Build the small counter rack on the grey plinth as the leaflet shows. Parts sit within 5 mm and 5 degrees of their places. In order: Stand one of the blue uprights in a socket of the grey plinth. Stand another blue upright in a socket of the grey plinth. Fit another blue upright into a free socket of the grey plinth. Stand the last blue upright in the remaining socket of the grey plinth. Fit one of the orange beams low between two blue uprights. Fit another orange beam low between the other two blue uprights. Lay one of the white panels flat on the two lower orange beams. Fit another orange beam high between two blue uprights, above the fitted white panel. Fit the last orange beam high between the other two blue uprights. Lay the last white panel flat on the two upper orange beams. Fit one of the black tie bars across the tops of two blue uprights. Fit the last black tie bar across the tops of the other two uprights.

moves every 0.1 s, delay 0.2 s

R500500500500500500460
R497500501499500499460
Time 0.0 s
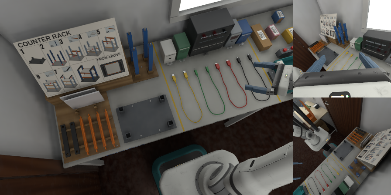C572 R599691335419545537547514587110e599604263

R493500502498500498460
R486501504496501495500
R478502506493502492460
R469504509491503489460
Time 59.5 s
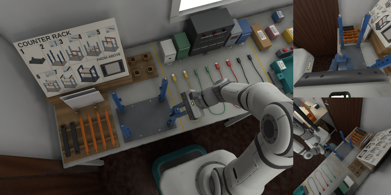C572 R523715300424560477471500596019e570600266

R501505500
R501505500
R501505500
R500505500
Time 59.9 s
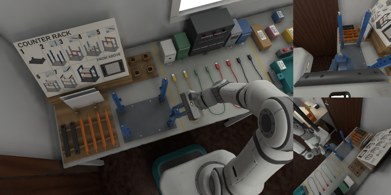C572 R523718301424560477471500596019e570601269

hold
R500499500
hold
hold
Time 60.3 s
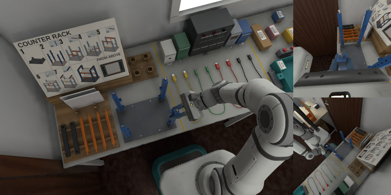C572 R523719301424560477471499596020e570602271

R501500500
hold
hold
R500500500500500500524
hold
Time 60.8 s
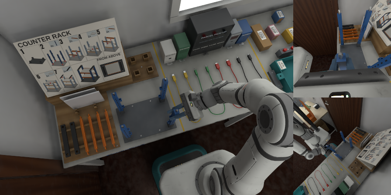C572 R523719301424560477471500596019e570602271

hold
hold
hold
hold
hold
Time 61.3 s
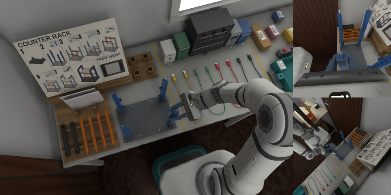C572 R523719301424560477471500596037e570602271

hold
hold
hold
hold
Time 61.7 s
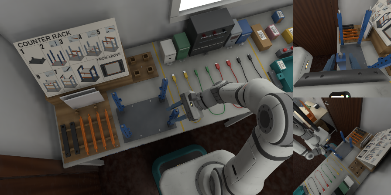C572 R523719301424560477471500596043e570602271

R504497501
R508494502
R514488504
R518482506501499500500
R518474505502497499500
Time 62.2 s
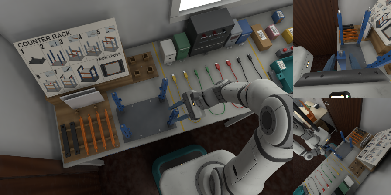C572 R526718301424560477471500596043e571602270

R514468503503494498500
R503464501505490497500
R491465500506487496500
R478473501507485496500
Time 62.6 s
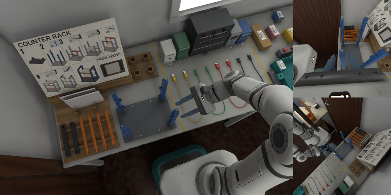C572 R532706303426563475465497594043e572599260

R468482504507485496500
R459492509508485496500
R453498511508484496490
R451503509508484496500
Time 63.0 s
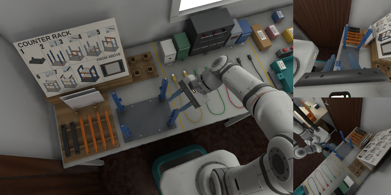C572 R522695304437570467445490583043e569597252

R451506506508485496500
R452510500508485496500
R453514496508485497500
R454519493508485497500
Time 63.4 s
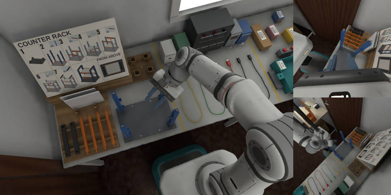C572 R501697307451578462427485566033e562598258

R454521491508485496500
R454521489508484496500
R455521489508484496500
R455521490508485496500
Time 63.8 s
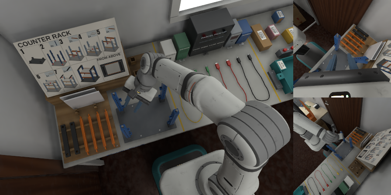C572 R481704303464585462413484546033e550602264

R455521490508485497500
R455521490508485497500
R457522490508485496500
R464526492508485496500
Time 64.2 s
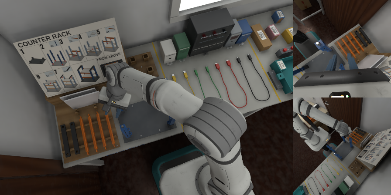C572 R461713299478591466404485522033e535608268

R473532495508485496500
R486539499508484496500
R497545502508485496500
R505549504508485497500
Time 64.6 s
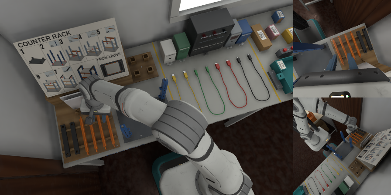C572 R447726296491596474400490498033e519617270

R509550505508486497500
R509546504506489497500
R507539503504492498500
R505527502
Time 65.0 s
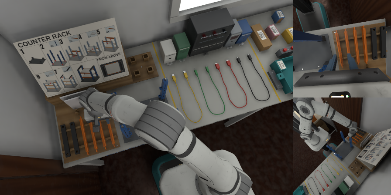C572 R449747297501599484403497476033e509626272

R503516501501499500500
R502507501
hold
hold
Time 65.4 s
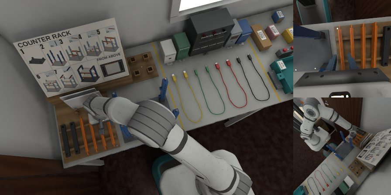C572 R451757298503599487404499471033e504632275

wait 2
R500505500
R500512500
R500521500
R500526499
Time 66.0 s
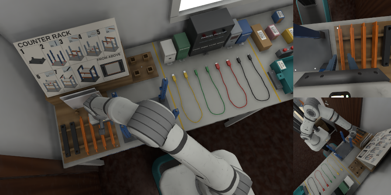C572 R451758298503599487404499471033e504632275

R500523499
R501516500
R501508500
hold
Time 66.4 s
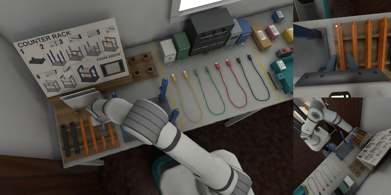C572 R451768298503599487404499471033e500638277

hold
R500499500500499500466
hold
hold
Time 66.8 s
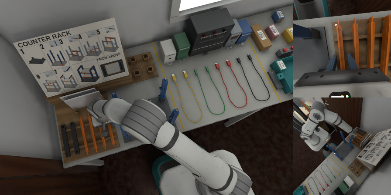C572 R451770298503599487404499471033e499639278

hold
hold
hold
hold
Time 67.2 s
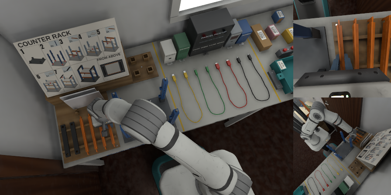C572 R451770298503599487405499470014e499639278

hold
R500495500
R500490500
R500480499
R500471499
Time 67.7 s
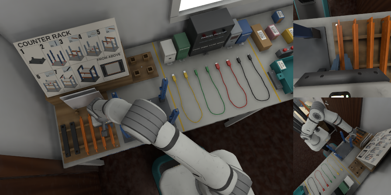C572 R451768298503599487405499470013e499639277

R500461498
R501455497
R501450497
R502448496
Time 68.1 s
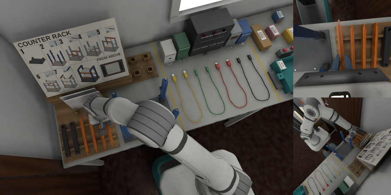C572 R451755298503599487405499470013e504632274

R502448495
R502448494500499500500
R503448495500496500500
R506448496500493500500
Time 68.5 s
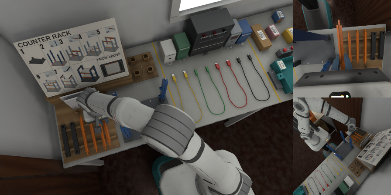C572 R452733296503599487405499470013e513620268

R510449499500489500500
R515451501500485499500
R520455505500482499500
R524461510500481500500
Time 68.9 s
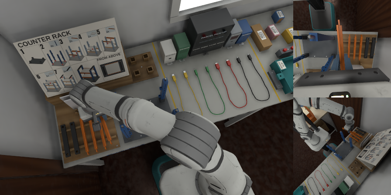C572 R455711295504599488409499458013e523611262

R527471519500481500500
R530481527500482499500
R532490535500482499500
R533496539500482500500
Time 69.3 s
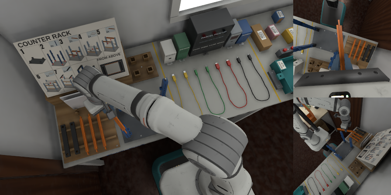C572 R466696300507599490424499434013e533606259

R532500539500481500500
R530504536500481499500
R523515529501481499500
R517527522501481500500
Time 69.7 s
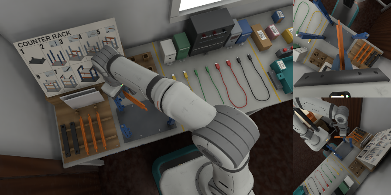C572 R480695317510599492445499416013e538605263

R509539514501481500500
R505548508500482500500
R502552505500482500500
R502552505501481500500
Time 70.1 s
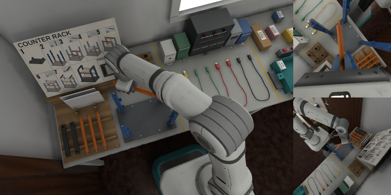C572 R486708325512599497471500404013e538607269

R502551505501481500500
R502550504500482500500
R502546504500484500500
R502539503500486500500
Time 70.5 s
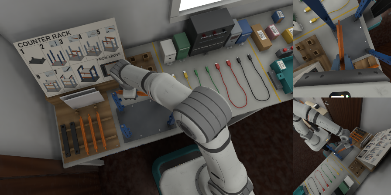C572 R486730328513599501498501400013e531613276

R501527502500490500500
R501516501500494500500
R500507500
hold
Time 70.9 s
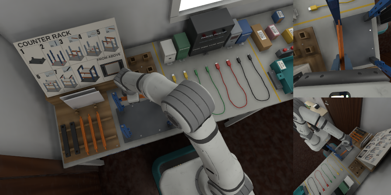C572 R487745329513599503516501401013e525620282

hold
hold
R501499500
R503500500501499500500
R505500500501498500500
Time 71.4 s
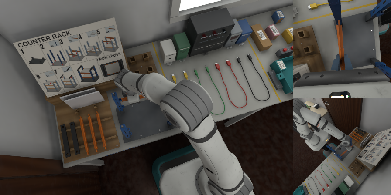C572 R487747329513599503517501402013e524621283

R505500500500498501500
R505500499500497500500
R504501497500496500500
R502500495500494500500
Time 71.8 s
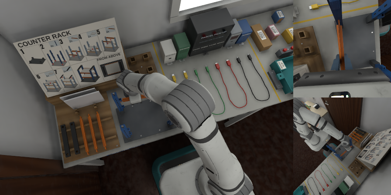C572 R489747329512599504520501402013e525620283

R502500495500494500500
R501501495500495500500
R501501496500497500500
R500501498
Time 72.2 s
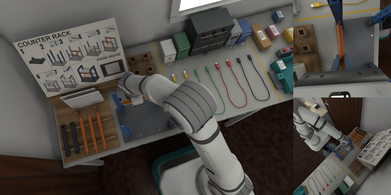C572 R490747327512599505528502404013e525619282

R499502500
R499504500
R500504500
R500505500
